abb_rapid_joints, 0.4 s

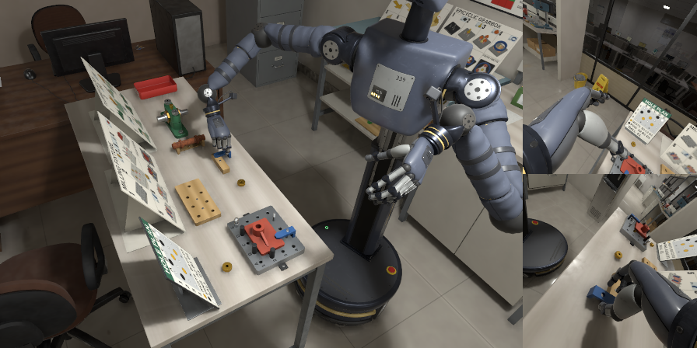R joints 1 82 -32 81 130 -57 -102, 366 -492 53, 0 0 -100, 31 95 0, 22, tips 15 21 125, 16 72 125, 7 44 74, -10 40 66, -21 39 59. L joints 43 42 -18 137 40 -90 102, 517 165 436, 46 -69 -56, -84 -55 -1, 96, tips 15 12 123, 21 -106 124, 4 -106 125, -13 -107 122, -28 -104 102. Torso joints 821. Camera 1145 386 995, -56 -48 -68, -68 74 3
T_ROB_R: MoveAbsJ [0.9,81.8,-32.2,81.0,129.8,-57.3,-101.6], vmax, fine, tool0;
T_ROB_R: g_MoveTo 22.0;
T_ROB_R: Set_thumb [15.0,20.9,124.7];
T_ROB_R: Set_index [15.6,72.0,125.5];
T_ROB_R: Set_middle [6.5,43.8,74.3];
T_ROB_R: Set_ring [-10.0,40.1,66.1];
T_ROB_R: Set_little [-21.1,39.1,59.2];
T_ROB_L: MoveAbsJ [43.3,42.4,-17.7,136.7,40.1,-90.3,102.2], vmax, fine, tool0;
T_ROB_L: g_MoveTo 96.0;
T_ROB_L: Set_thumb [15.0,12.0,123.1];
T_ROB_L: Set_index [21.1,-105.6,124.2];
T_ROB_L: Set_middle [4.0,-106.2,125.3];
T_ROB_L: Set_ring [-12.6,-106.9,121.5];
T_ROB_L: Set_little [-28.1,-104.4,102.2];
Set_torso [821.0];

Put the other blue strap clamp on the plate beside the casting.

T_ROB_R: MoveAbsJ [1.4,78.8,-32.5,78.2,128.4,-57.8,-102.4], vmax, fine, tool0;
T_ROB_R: g_MoveTo 21.5;
T_ROB_R: Set_thumb [14.9,20.8,124.6];
T_ROB_R: Set_index [15.5,71.9,125.4];
T_ROB_R: Set_middle [6.5,43.9,73.7];
T_ROB_R: Set_ring [-10.0,40.0,65.6];
T_ROB_R: Set_little [-20.8,39.2,59.3];
T_ROB_L: MoveAbsJ [43.2,42.4,-17.6,136.7,40.1,-90.3,102.2], vmax, fine, tool0;
